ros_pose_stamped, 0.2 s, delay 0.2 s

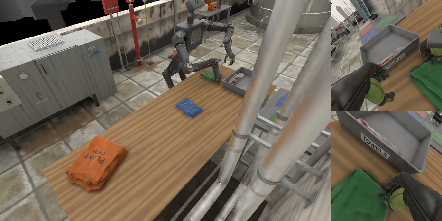R 416 -45 19, -33 9 -94, 94 4 -33, 5, tips 15 42 121, 21 61 124, 4 62 124, -12 60 122, -28 62 109. L 422 155 128, -11 -8 -99, -98 17 10, 42, tips 15 -18 124, 21 -75 125, 4 -75 125, -12 -76 122, -27 -78 109. Base. Camera 1134 -1568 1113, -51 53 -68, 74 67 -4
right_pose: {position: {x: 0.4162, y: -0.0445, z: 0.0188}, orientation: {x: -0.687, y: -0.706, z: 0.084, w: 0.153}}
right_gripper: {position: 0.0048}
right_thumb: {thumb_x: 0.0155, thumb_y: 0.0420, thumb_z: 0.1208}
right_index: {index_x: 0.0208, index_y: 0.0612, index_z: 0.1243}
right_middle: {middle_x: 0.0039, middle_y: 0.0624, middle_z: 0.1240}
right_ring: {ring_x: -0.0122, ring_y: 0.0595, ring_z: 0.1217}
right_little: {little_x: -0.0277, little_y: 0.0619, little_z: 0.1091}
left_pose: {position: {x: 0.4220, y: 0.1547, z: 0.1285}, orientation: {x: 0.646, y: -0.760, z: -0.005, w: 0.069}}
left_gripper: {position: 0.0418}
left_thumb: {thumb_x: 0.0149, thumb_y: -0.0183, thumb_z: 0.1245}
left_index: {index_x: 0.0209, index_y: -0.0751, index_z: 0.1254}
left_middle: {middle_x: 0.0042, middle_y: -0.0751, middle_z: 0.1254}
left_ring: {ring_x: -0.0125, ring_y: -0.0757, ring_z: 0.1220}
left_little: {little_x: -0.0271, little_y: -0.0783, little_z: 0.1092}
base: {forward: 0.0000, left: 0.0000, turn_left: 0.000}

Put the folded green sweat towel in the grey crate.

right_pose: {position: {x: 0.4112, y: -0.0446, z: 0.0172}, orientation: {x: -0.679, y: -0.696, z: 0.124, w: 0.201}}
right_gripper: {position: 0.0000}
right_thumb: {thumb_x: 0.0183, thumb_y: 0.0610, thumb_z: 0.1117}
right_index: {index_x: 0.0198, index_y: 0.0472, index_z: 0.1193}
right_middle: {middle_x: 0.0039, middle_y: 0.0544, middle_z: 0.1220}
right_ring: {ring_x: -0.0122, ring_y: 0.0580, ring_z: 0.1217}
right_little: {little_x: -0.0277, little_y: 0.0598, little_z: 0.1091}
left_pose: {position: {x: 0.4222, y: 0.1548, z: 0.1284}, orientation: {x: 0.646, y: -0.760, z: -0.005, w: 0.069}}
left_thumb: {thumb_x: 0.0150, thumb_y: -0.0183, thumb_z: 0.1245}
left_index: {index_x: 0.0209, index_y: -0.0752, index_z: 0.1254}
left_middle: {middle_x: 0.0041, middle_y: -0.0751, middle_z: 0.1254}
left_ring: {ring_x: -0.0125, ring_y: -0.0755, ring_z: 0.1220}
left_little: {little_x: -0.0272, little_y: -0.0781, little_z: 0.1093}
base: {forward: -0.0001, left: 0.0000, turn_left: 0.000}
